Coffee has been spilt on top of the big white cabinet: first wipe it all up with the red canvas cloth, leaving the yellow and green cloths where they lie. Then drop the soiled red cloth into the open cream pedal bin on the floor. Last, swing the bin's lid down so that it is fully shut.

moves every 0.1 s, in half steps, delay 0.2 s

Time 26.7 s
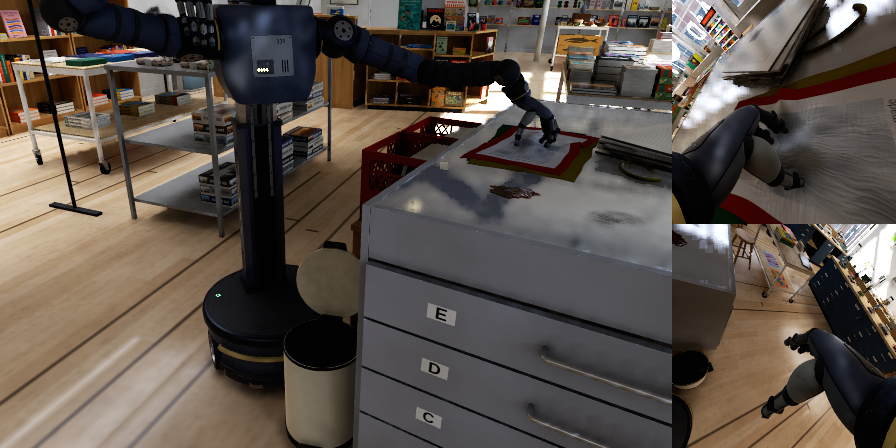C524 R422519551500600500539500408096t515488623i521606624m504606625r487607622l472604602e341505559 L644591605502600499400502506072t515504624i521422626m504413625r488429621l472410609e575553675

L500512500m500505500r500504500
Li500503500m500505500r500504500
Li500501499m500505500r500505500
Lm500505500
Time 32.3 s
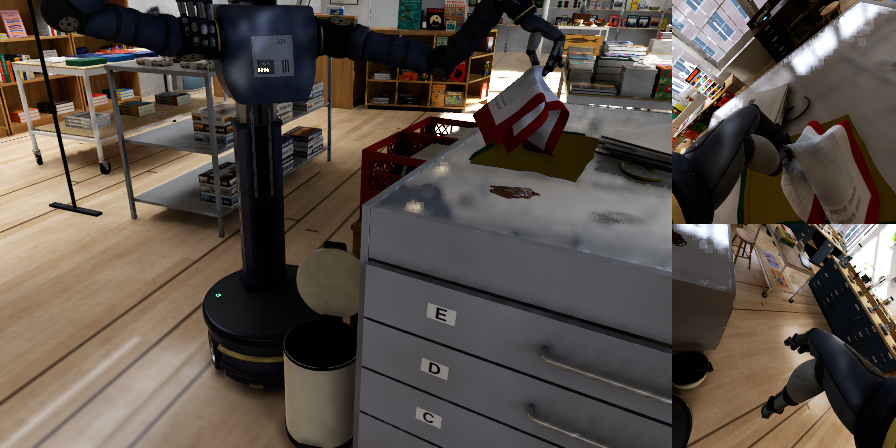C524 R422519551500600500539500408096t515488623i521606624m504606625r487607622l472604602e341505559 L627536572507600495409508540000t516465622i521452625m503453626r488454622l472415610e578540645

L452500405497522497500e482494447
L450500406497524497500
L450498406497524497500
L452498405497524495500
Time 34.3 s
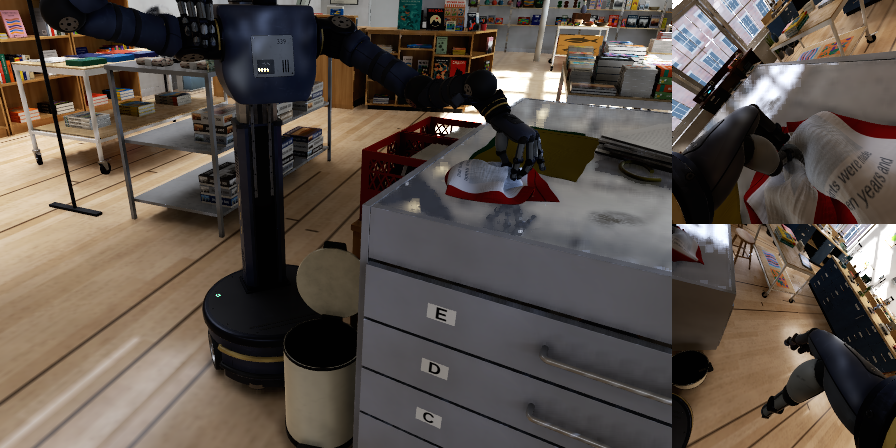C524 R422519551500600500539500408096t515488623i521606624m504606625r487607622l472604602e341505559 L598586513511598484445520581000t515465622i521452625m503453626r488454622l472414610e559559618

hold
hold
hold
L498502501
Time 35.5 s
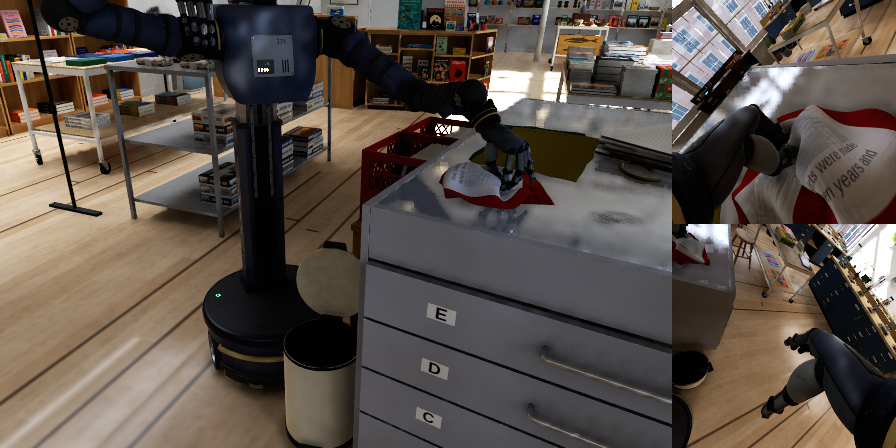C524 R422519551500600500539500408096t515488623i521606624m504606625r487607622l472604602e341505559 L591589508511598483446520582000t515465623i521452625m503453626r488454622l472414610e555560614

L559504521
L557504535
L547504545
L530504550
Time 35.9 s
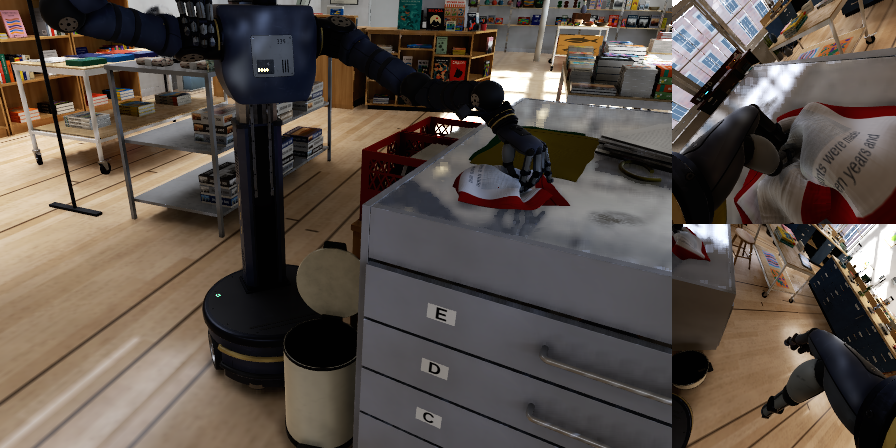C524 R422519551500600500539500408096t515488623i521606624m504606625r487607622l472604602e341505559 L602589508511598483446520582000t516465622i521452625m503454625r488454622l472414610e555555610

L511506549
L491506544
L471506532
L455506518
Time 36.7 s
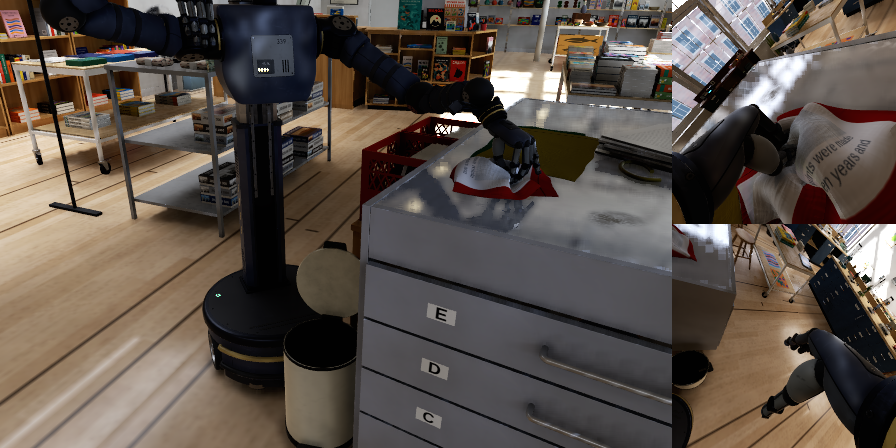C524 R422519552500600500539500408096t515488623i521606624m504606625r487607622l472604602e341505559 L597589521511598483446521582000t516464622i521451625m503454625r488454622l472414610e561564626

L467508447
L484508448
L507508455
L526508464
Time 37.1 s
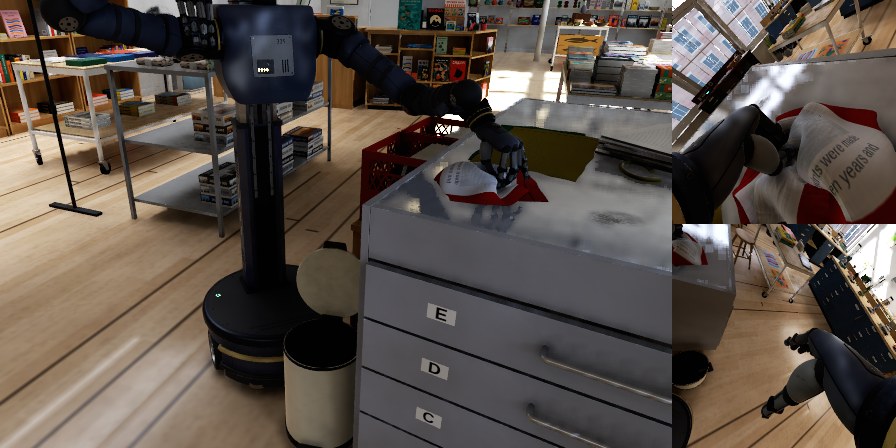C524 R422519552500600500539500408096t515488623i521606624m504606625r487607622l472604602e341505559 L589589512511598483446520582000t516464622i521451625m503454625r488454622l472414610e556563619

L543508482
L554508500
L560508517
L559508534
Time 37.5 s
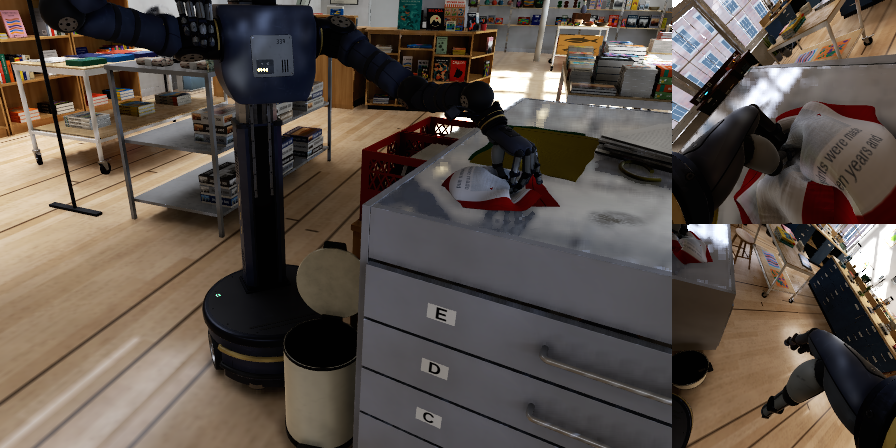C524 R422519551500600500539500408096t515488623i521606624m504606625r487607622l472604602e341505559 L595589506511598483446520582000t516464622i521451625m503454625r488454622l472414610e553557610

L547508545
L532508551
L511508551
L491508546
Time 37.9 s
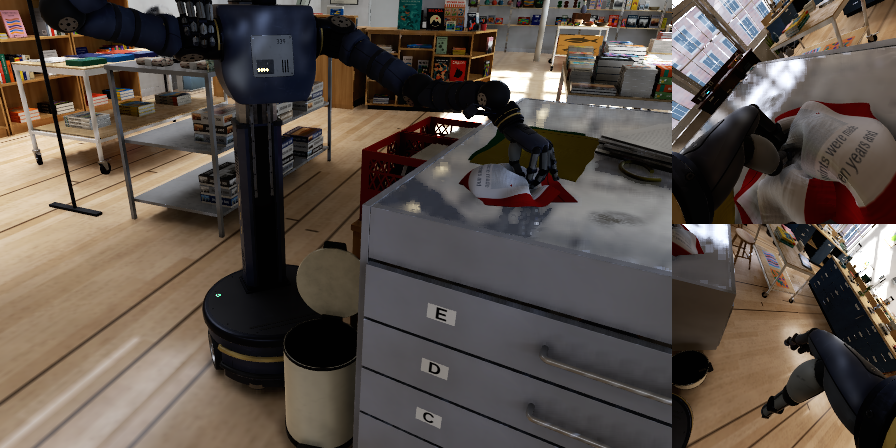C524 R422519551500600500539500408096t515488623i521606624m504606625r487607622l472604602e341505559 L606589513511598483446520582000t516464622i521451625m503454625r488454622l472414610e557556614

L471510532
L455510518
L444510500
L441510487
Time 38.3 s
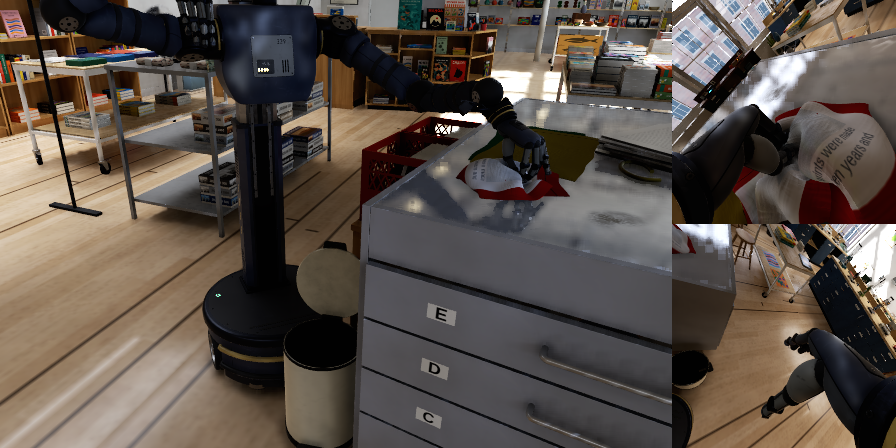C524 R422519551500600500539500408096t515488623i521606624m504606625r487607622l472604602e341505559 L603589521511598482446521582000t516464622i521451625m503454625r488454622l472414610e561562624

L459508486
hold
L495510497m502511493
hold
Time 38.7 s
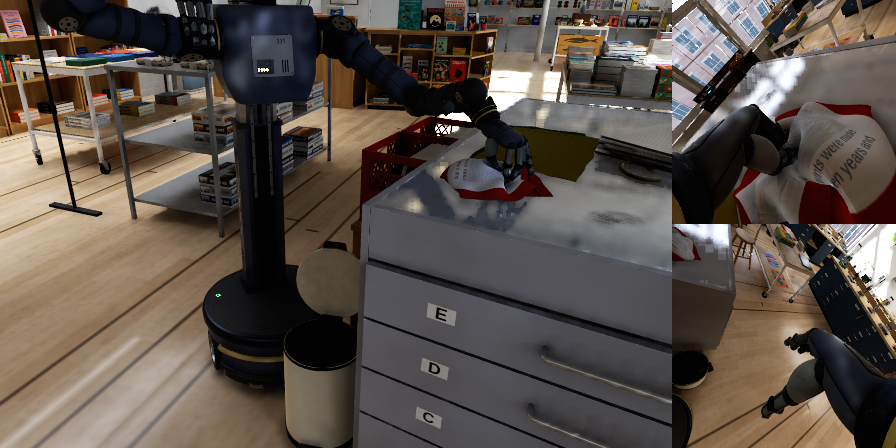C524 R422519551500600500539500408096t515488623i521606624m504606625r487607622l472604602e341505559 L594589520511598483446521582000t516464622i521451625m503455625r488454622l472414610e559565625

hold
L482488503500502500500
L467464507500506500500
L456436512500510500500
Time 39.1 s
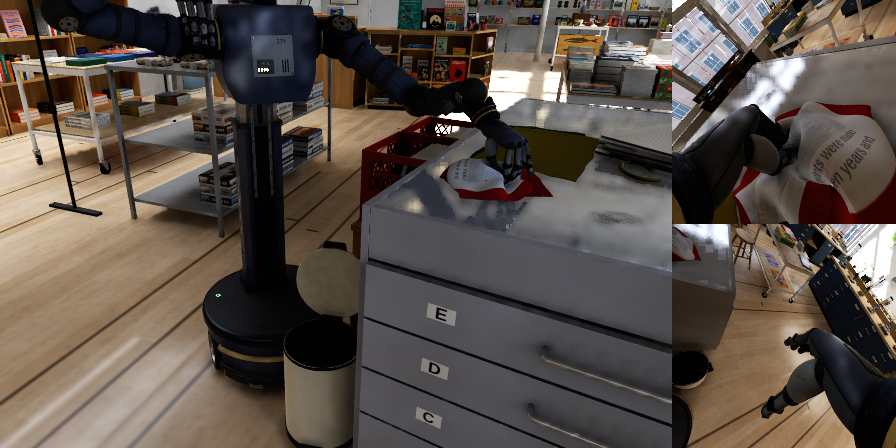C524 R422519552500600500539500408096t515488623i521606624m504606625r487607622l472604602e341505559 L594589520511598483446520582000t516464622i521451625m505454625r488454622l472414610e559565625

L445416519500512500500
L442408522498512501500
L439410520498512501500
L433416522500514500500
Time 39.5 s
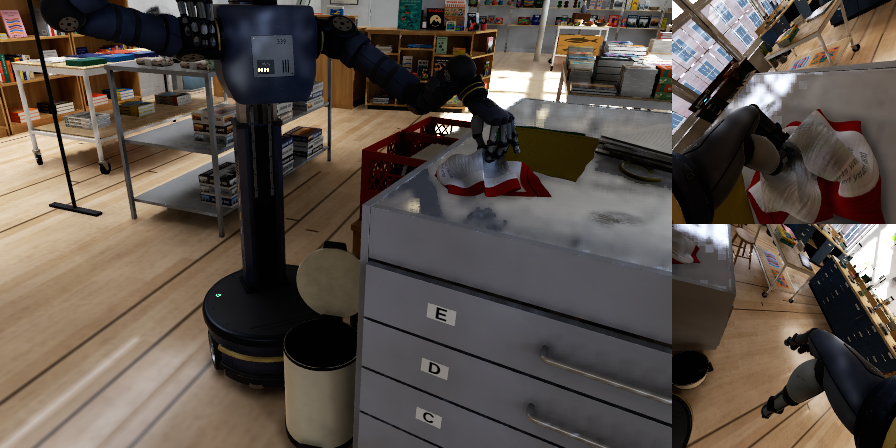C524 R422519551500600500539500408096t515488623i521606624m504606625r487607622l472604602e341505559 L583575523510598482453521586000t517464622i521451625m505454625r488454622l472414610e561564627

L428426525500514500500
L418438528500514500500
L411450530501516502500e503490495
L405466531501516502500
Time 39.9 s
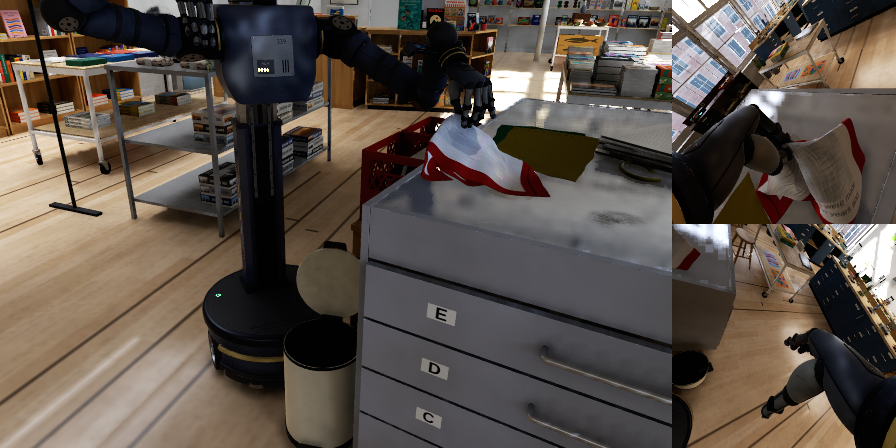C524 R422519551500600500539500408096t515488623i521606624m504606625r487607622l472604602e341505559 L568557529509598480462522590000t517464622i521451625m505454625r488454622l472414610e563561627

L402480534500514500500
L398496535500514500500
L397504533500514500500
L397508533501514502500
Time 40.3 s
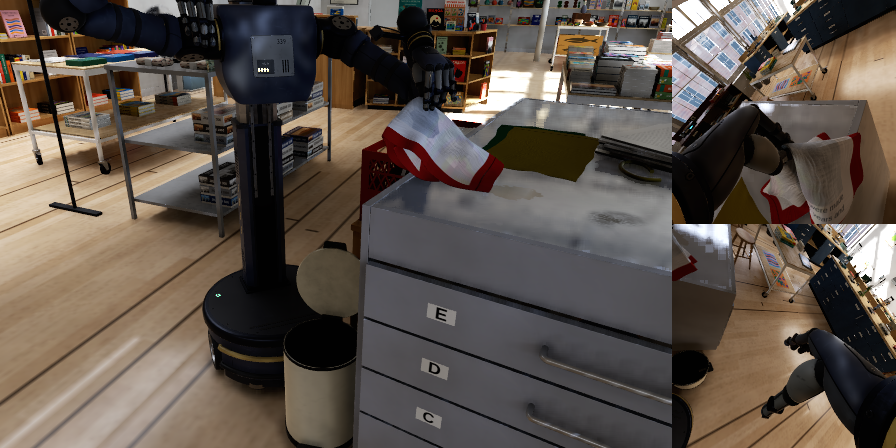C524 R422519551500600500539500408096t515488623i521606624m504606625r487607622l472604602e341505559 L547551536507597478472523593000t517464622i521451625m505454625r488454622l472414610e563560626

L400508535501512502500
L400510535500512500500
L399510533500514500500
L399510533500514500500
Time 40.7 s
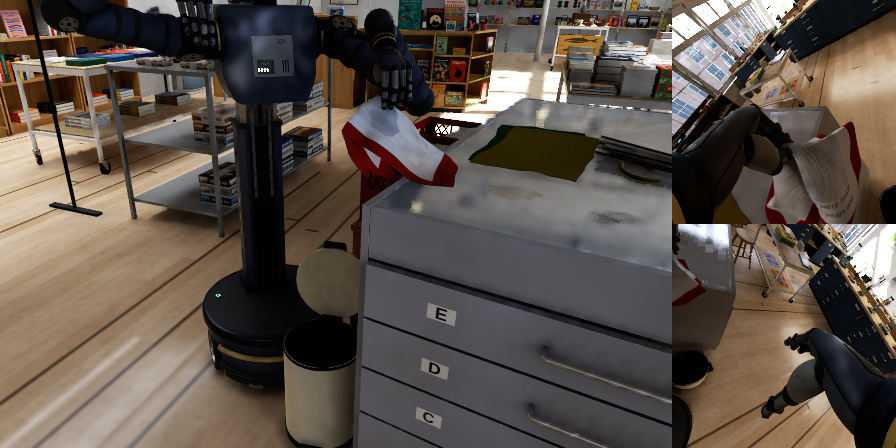C524 R422519551500600500539500408096t515488623i521606624m504606625r487607622l472604602e341505559 L524553544504597477481523595000t516464622i521451625m505455625r488454622l472414610e559565623

L400508535500512500500
L398508535500512500500
L401508532498512501500e469496463
L422506527500510500500e488480470
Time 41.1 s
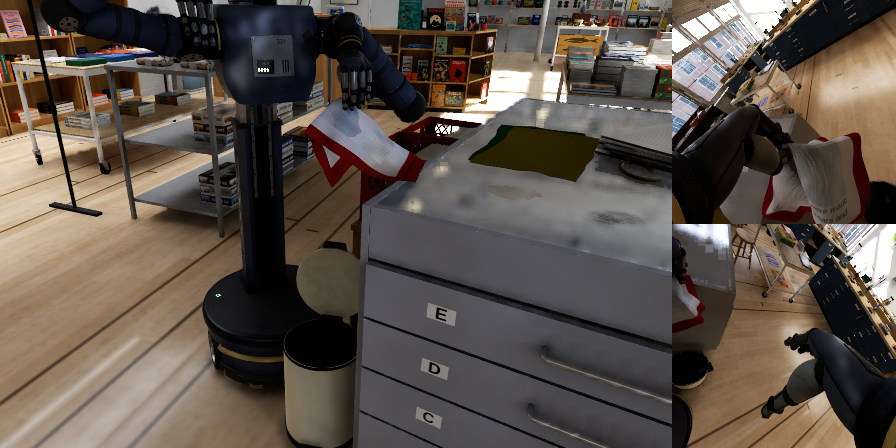C524 R422519551500600500539500408096t515488623i521606624m504606625r487607622l472604602e341505559 L502555551503597476491524597000t516464622i521451625m505455625r488454622l472414610e551568617

L449504518501508502500e499476480
L475502509e501486489
L495500503
hold
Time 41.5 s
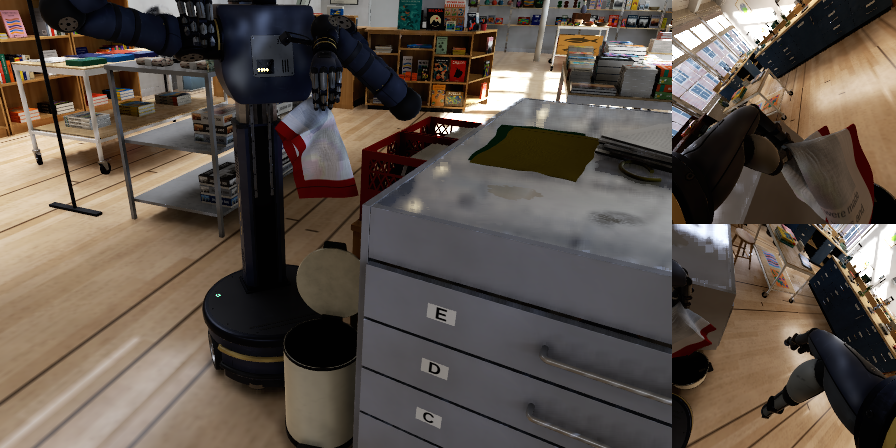C524 R422519551500600500539500408096t515488623i521606624m504606625r487607622l472604602e341505559 L487556556501597476497524597000t516463622i521451625m505455625r488454622l472414610e547565610

hold
hold
hold
hold
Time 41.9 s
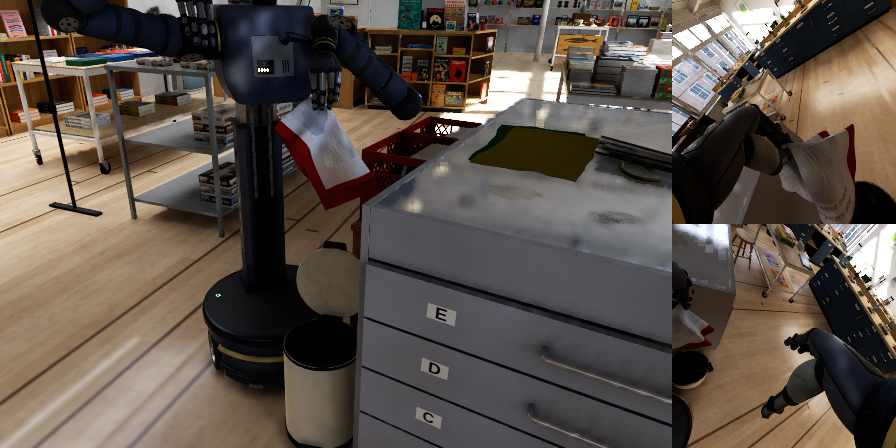C524 R422519551500600500539500408096t515488623i521606624m504606625r487607622l472604602e341506559 L486556557500597476497524597000t516463622i521451625m505455625r488454622l472414610e547565609

hold
hold
hold
hold
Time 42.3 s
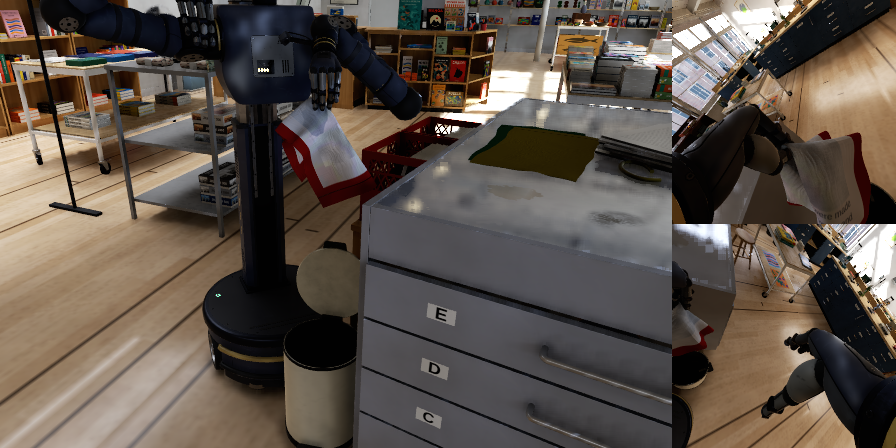C524 R422519551500600500539500408096t515488623i521606624m504606625r487607622l472604602e341506559 L487556557500597476497524597000t516463622i521451625m505455625r488454622l472414610e547565609

hold
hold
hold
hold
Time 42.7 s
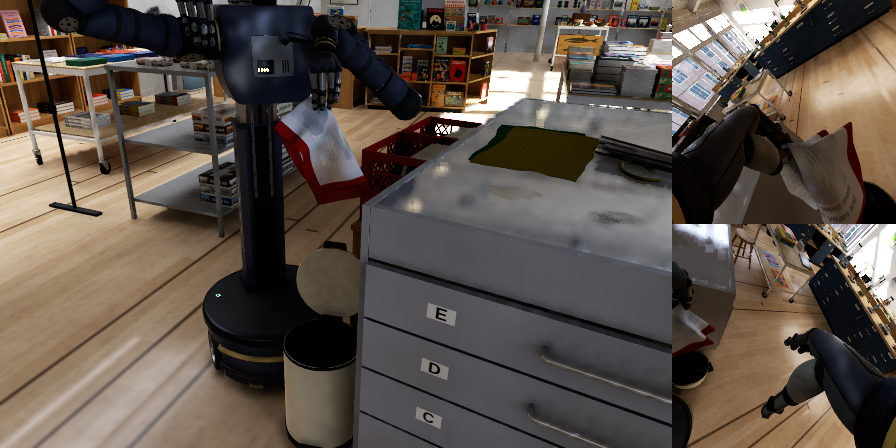C524 R422519551500600500539500408096t515488623i521606624m504606625r487607622l472604602e341506559 L487556557500597476497524597000t516463622i521451625m505455625r488454622l472414610e547565609

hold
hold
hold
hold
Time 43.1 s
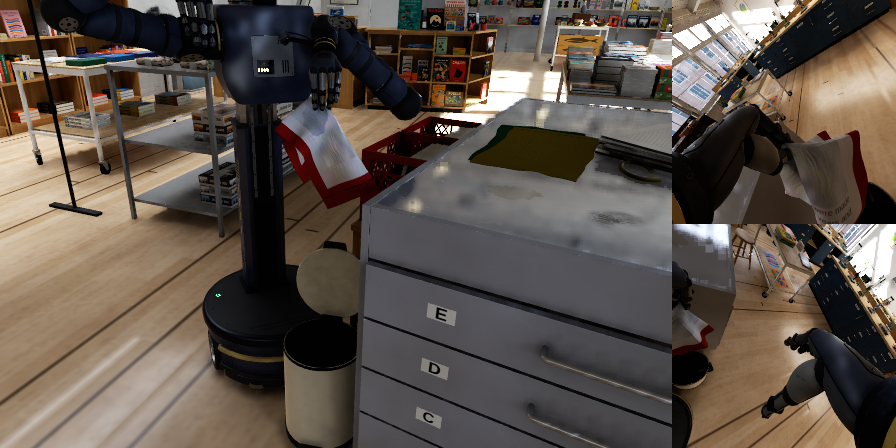C524 R422519551500600500539500408096t515488623i521606624m504606625r487607622l472604602e341506559 L487556557500597476497524597000t516463622i521451625m505455625r488454622l472414610e547565609

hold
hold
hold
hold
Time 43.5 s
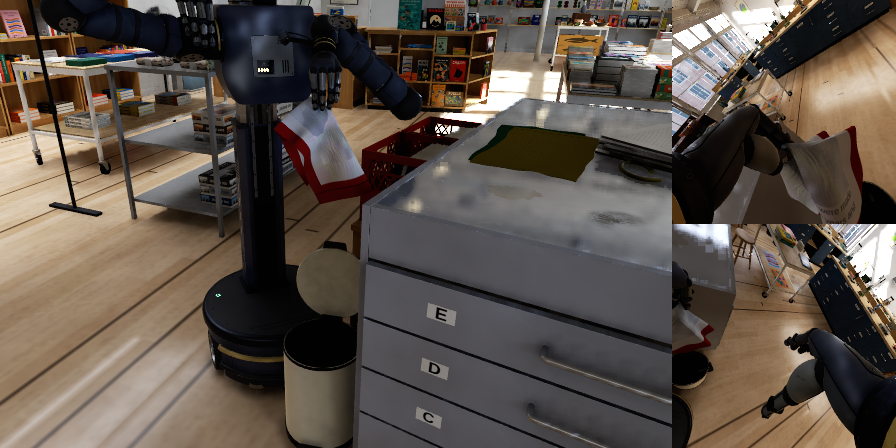C524 R422519551500600500539500408096t515488623i521606624m504606625r487607622l472604602e341506559 L487556557500597476497524597000t516463622i521451625m505455625r488454622l472414610e547565609

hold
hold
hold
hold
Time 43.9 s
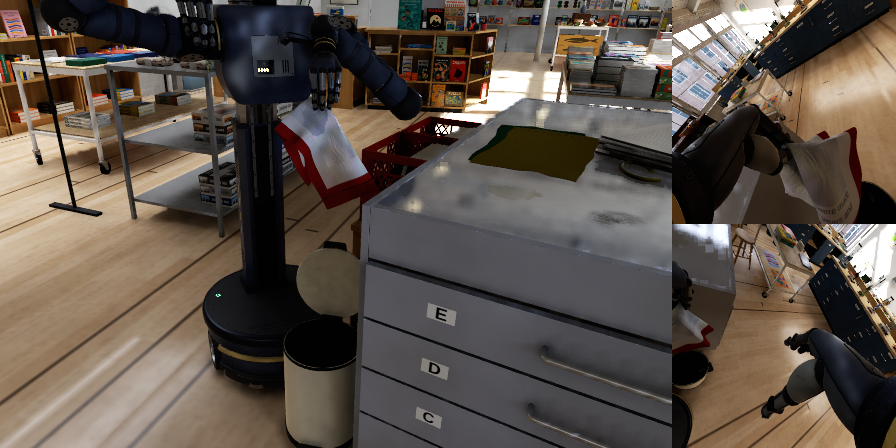C524 R422519551500600500539500408096t515488623i521606624m504606625r487607622l472604602e341506559 L487556557500597476497524597000t516463622i521451625m505455625r488454622l472414610e547565609

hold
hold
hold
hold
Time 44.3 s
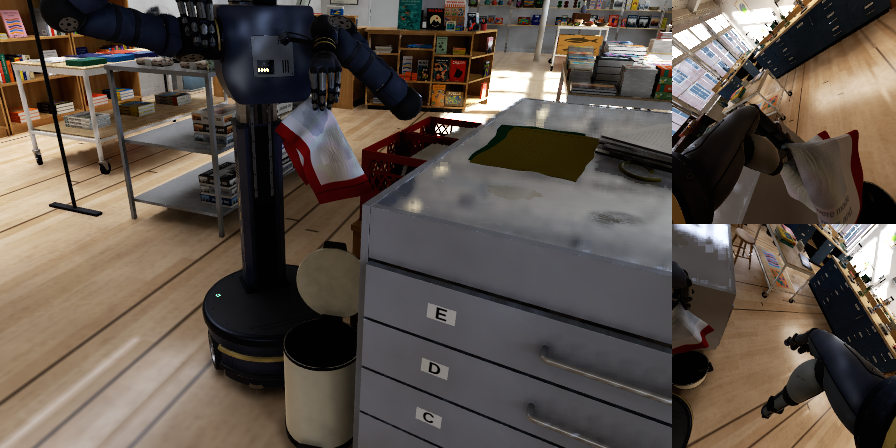C524 R422519551500600500539500408096t515488623i521606624m504606625r487607622l472604602e341506559 L487556557500597476497524597000t516463622i521451625m505455625r488454622l472414610e547565609

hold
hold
L496500499502502499500
L487504497504506499500e500492494
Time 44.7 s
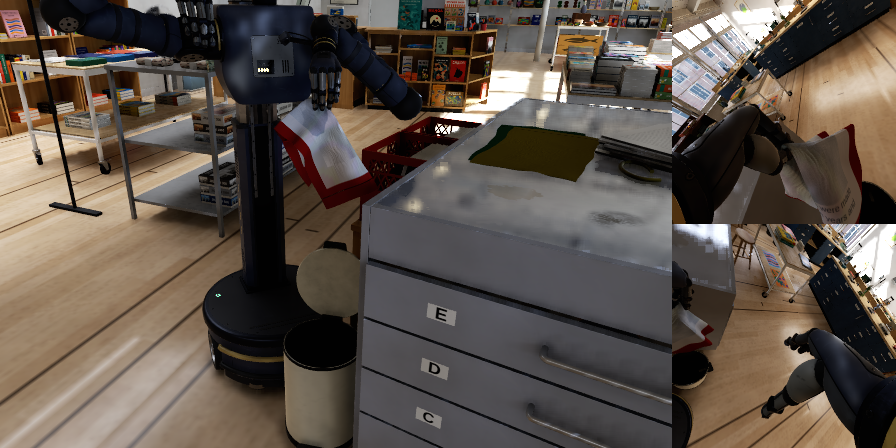C524 R422519551500600500539500408096t515488623i521606624m504606625r487607622l472604602e341506559 L487556557500597476497524597000t516463622i521451625m505455625r488454622l472414610e547565609

L474512496506512498500e504484493
L461522494508518500500e508478492
L449532495510524499500e509470487
L446542498514526498500e510464485
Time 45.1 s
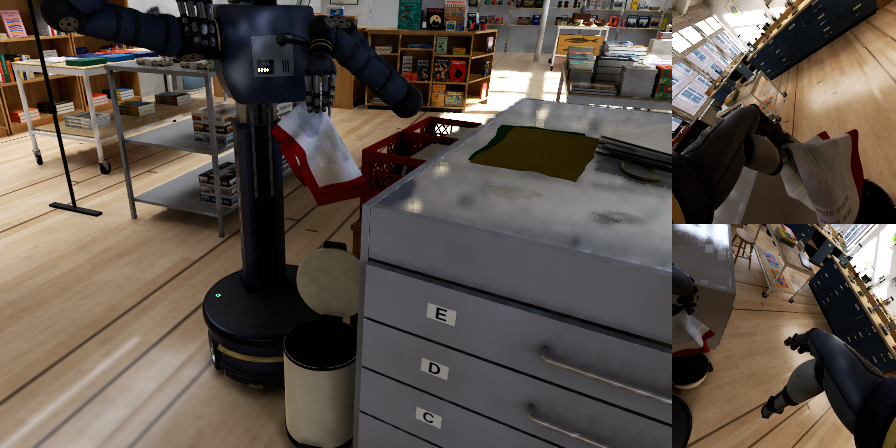C524 R422519551500600500539500408096t515488623i521606624m504606625r487607622l472604602e341505559 L482558556499598479504521598000t516463622i521451625m505455625r488454622l472414610e547563608

L446550500516528498500e510458485
L451558503518526497500e513452486
L460566506520524497500e511448487
L473572509519520495500e513444488
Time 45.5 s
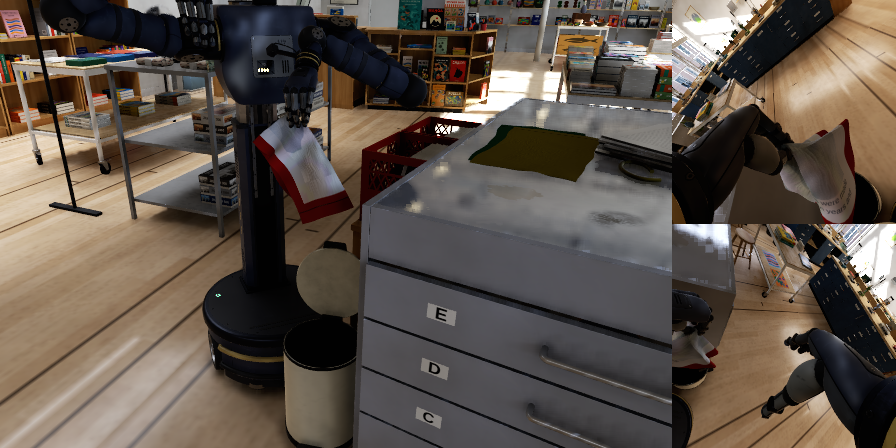C524 R422519551500600500539500408096t515488623i521606624m504606625r487607622l472604602e341506559 L470569556498600490524510597000t516463622i521451625m505454625r488454622l472414610e549555605

L488576509519514495500e511440489
L504576507519510495500e510438491
L518574506519504493500e506436490
L532568504519498493500e502436491
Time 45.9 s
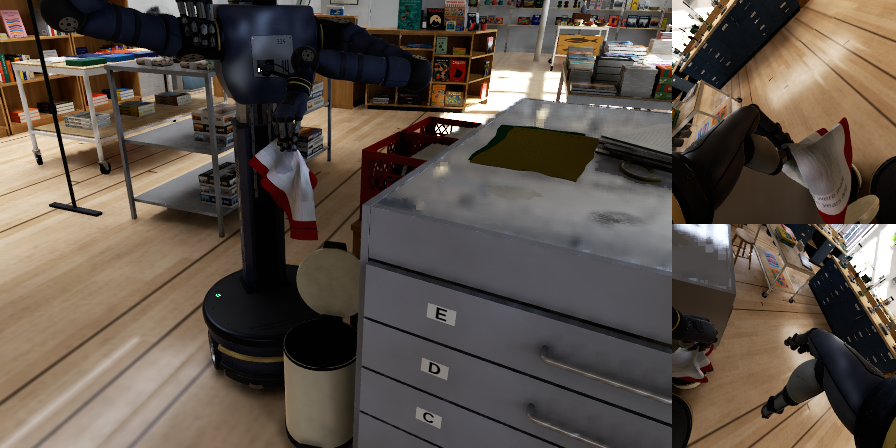C524 R422519551500600500539500408096t515488623i521606624m504606625r487607622l472604602e341506559 L466585558502600505537494593000t516463622i521451625m505454625r488454622l472414610e551543602

L541560499519492493500e502436493
L550550495517488493500e498440494
Re500498500 L552542492515488496500e497446497
L551532491514486496500e498450499
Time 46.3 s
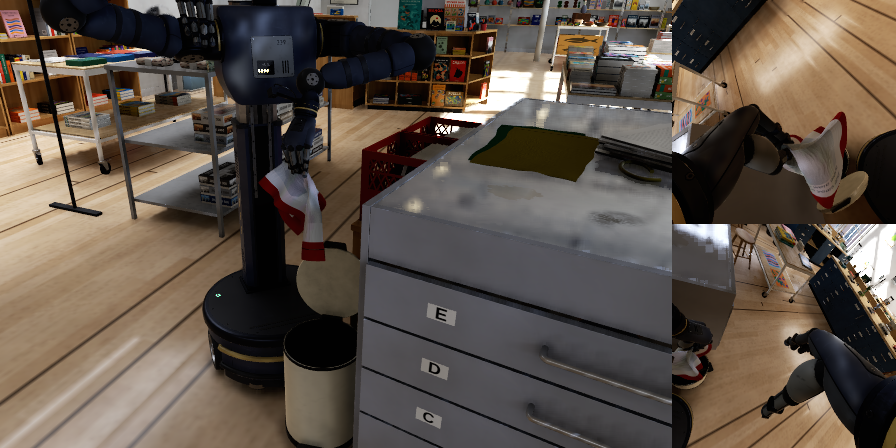C524 R422519551500600500539500408096t515488623i521606624m504606625r487607622l472604602e341506558 L474600559507598520533479592000t516463622i522451625m505454625r488454622l472414610e552529600

L547524490512486497500i496526486e496462499
L539514490508490498500e493470498
L525508493506494498500e496480499
L514502496501496498500t504464480e495490497
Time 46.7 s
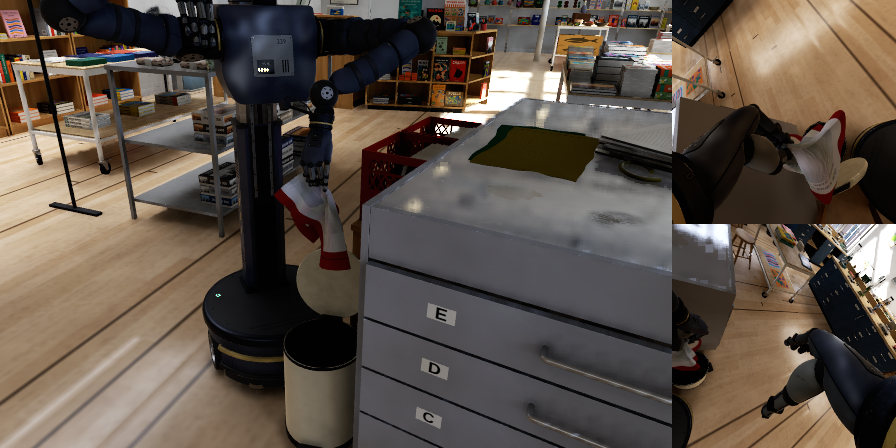C524 R422519551500600500539500408096t515488623i521606624m504606625r487607622l472604602e341506559 L484607557507595530523469592000t516463622i522451625m505454625r488454622l472414610e552518600

hold
L500498500
hold
hold
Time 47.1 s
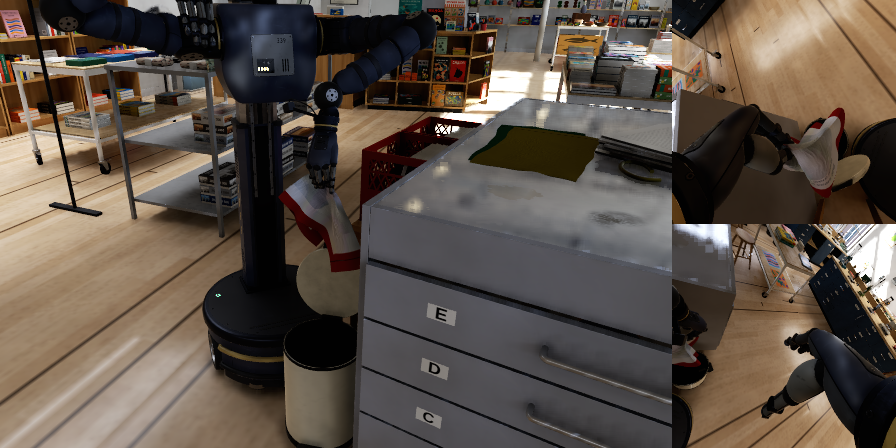C524 R422519551500600500539500408096t515488623i521606624m504606625r487607622l472604602e341505559 L487607557507595531521468592000t516463622i522451625m505454625r488454622l472414610e551515600

hold
hold
hold
hold
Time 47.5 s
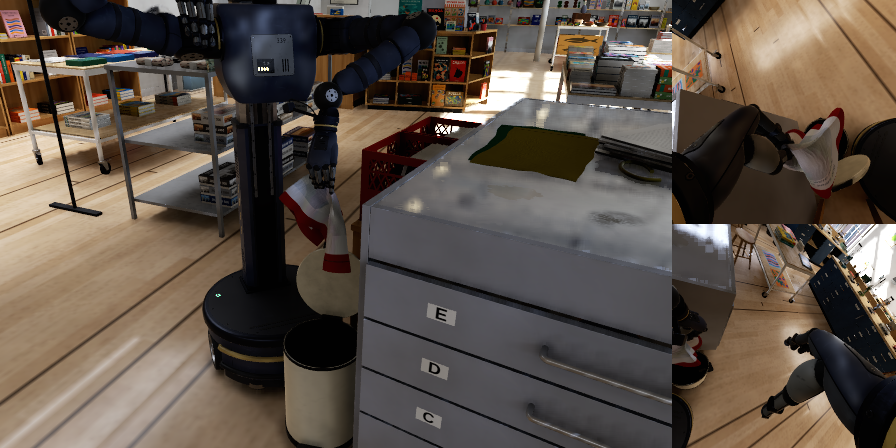C524 R422519551500600500539500408096t515488623i521606624m504606625r487607622l472604602e341505559 L487607556507595531521468592000t516463622i522451625m505454625r488454622l472414610e551516600

hold
hold
hold
hold
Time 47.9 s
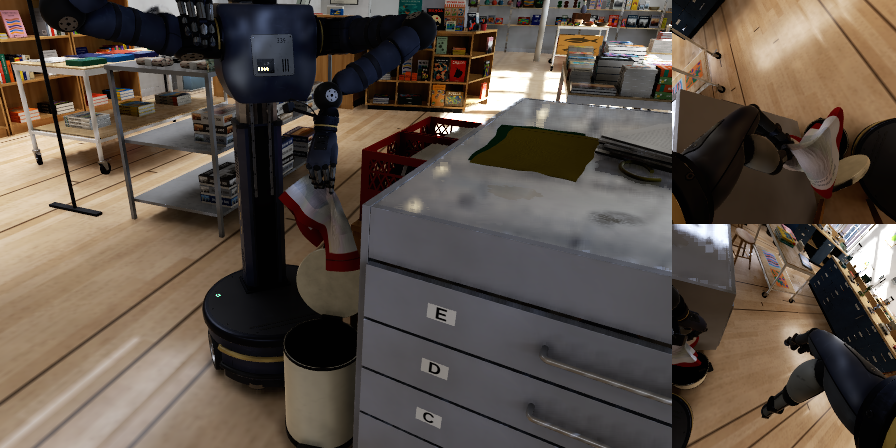C524 R422519551500600500539500408096t515488623i521606624m504606625r487607622l472604602e341505559 L487607557507595531521468592000t516463622i522451625m505454625r488454622l472414610e551516600

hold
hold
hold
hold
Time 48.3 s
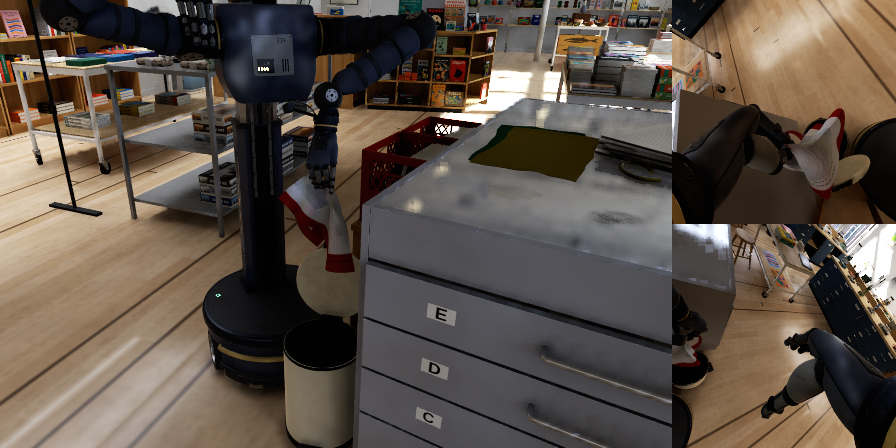C524 R422519551500600500539500408096t515488623i521606624m504606625r487607622l472604602e341505559 L487607557507595531521468592000t516463622i522451625m505454625r488454622l472414610e551516600

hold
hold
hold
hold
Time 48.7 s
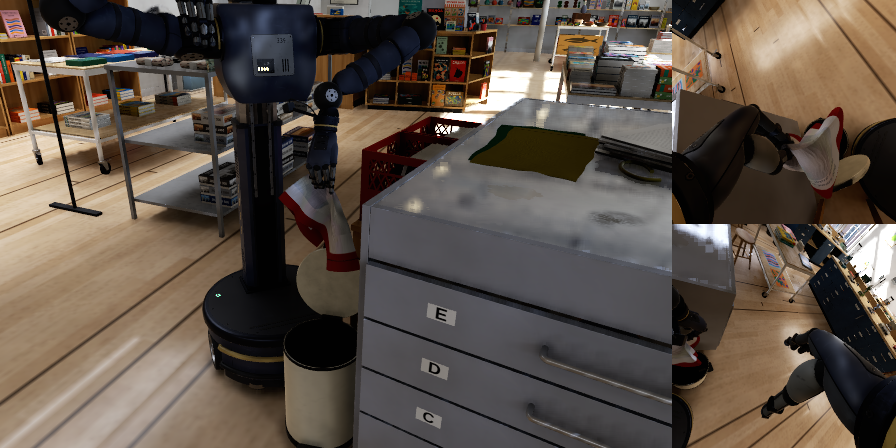C524 R422519551500600500539500408096t515488623i521606624m504606625r487607622l472604602e341505559 L487607557507595531521468592000t516463622i522451625m505454625r488454622l472414610e551516600

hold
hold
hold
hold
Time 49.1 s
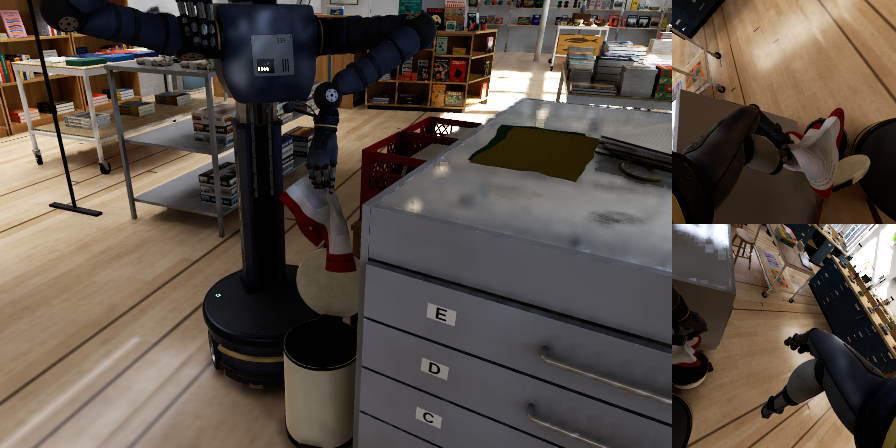C524 R422519551500600500539500408096t515488623i521606624m504606625r487607622l472604602e341505559 L487607557507595531521468592000t516463622i522451625m505454625r488454622l472414610e551516600

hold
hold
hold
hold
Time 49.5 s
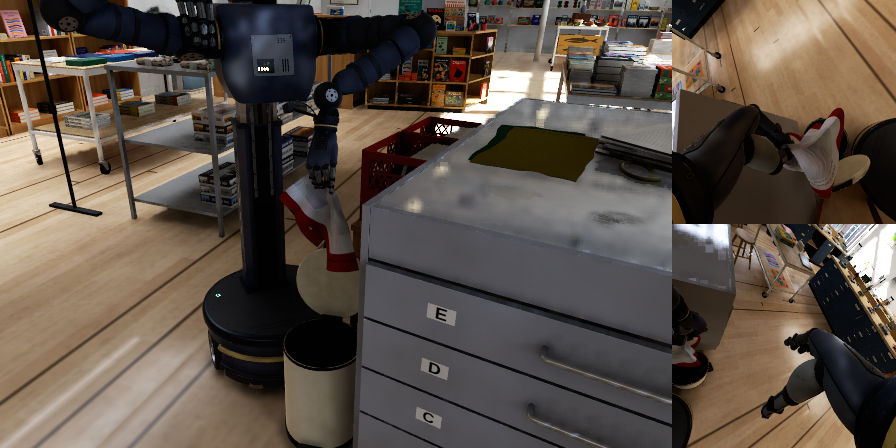C524 R422519551500600500539500408096t515488623i521606624m504606625r487607622l472604602e341505559 L487607557507595531521468592000t516463622i522451625m505454625r488454622l472414610e551516600

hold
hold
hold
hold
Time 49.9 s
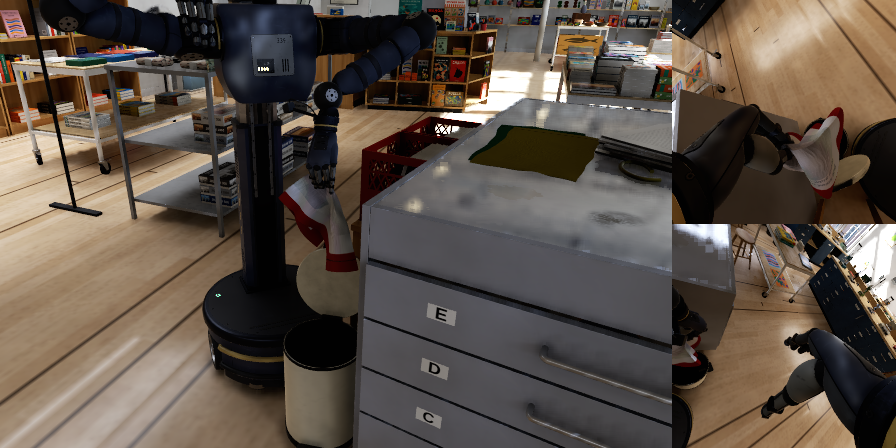C524 R422519551500600500539500408096t515488623i521606624m504606625r487607622l472604602e341505559 L487607557507595531521468592000t516463622i522451625m505454625r488454622l472414610e551516600

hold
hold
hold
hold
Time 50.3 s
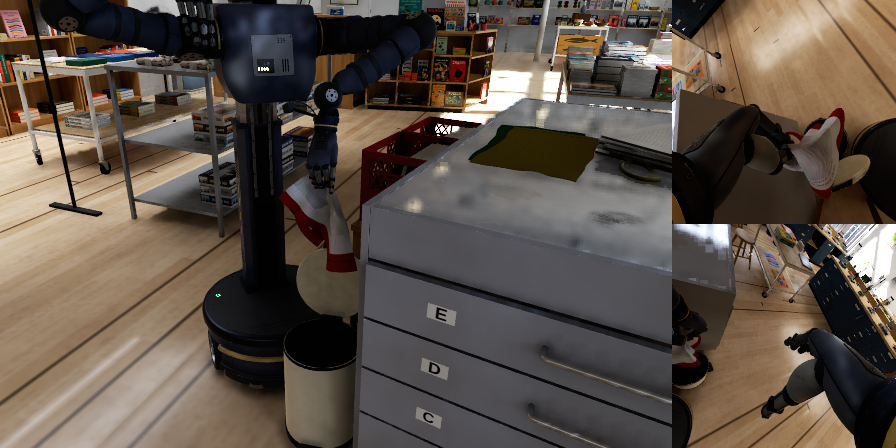C524 R422519551500600500539500408096t515488623i521606624m504606625r487607622l472604602e341505559 L487607557507595531521468592000t516463622i522451625m505454625r488454622l472414610e551516600

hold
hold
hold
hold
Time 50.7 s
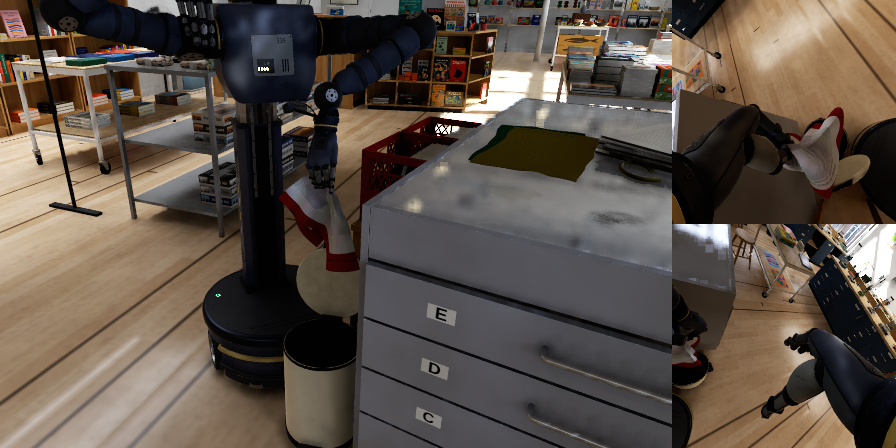C524 R422519551500600500539500408096t515488623i521606624m504606625r487607622l472604602e341505559 L487607557507595531521468592000t516463622i522451625m505454625r488454622l472414610e551516600

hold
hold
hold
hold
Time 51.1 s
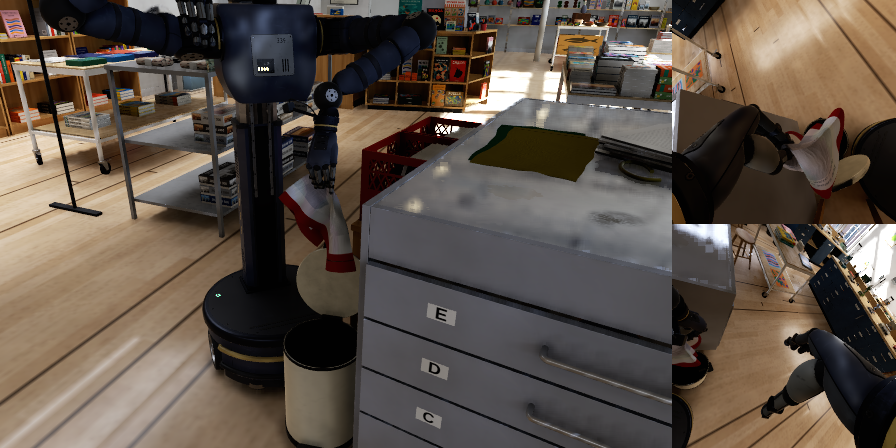C524 R422519551500600500539500408096t515488623i521606624m504606625r487607622l472604602e341505559 L487607557507595531521468592000t516463622i522451625m505454625r488454622l472414610e551516600

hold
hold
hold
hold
